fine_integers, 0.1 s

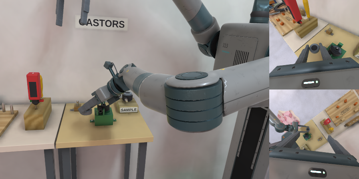R 738 -202 429, 10 24 -97, 71 -70 -10, 128. L 684 -115 98, 59 -49 -65, -64 -77 0, 46. Base. Camera 683 663 437, -23 -92 -31, -97 23 6
73845,-20197,42863,-27235,-11159,-2776,12800,68403,-11450,9837,24577,-8946,11421,4598,0,0,0

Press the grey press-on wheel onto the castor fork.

73858,-20227,42836,-27232,-11158,-2792,12800,64384,-14906,12925,22990,-11219,10674,3603,2,-7,-3
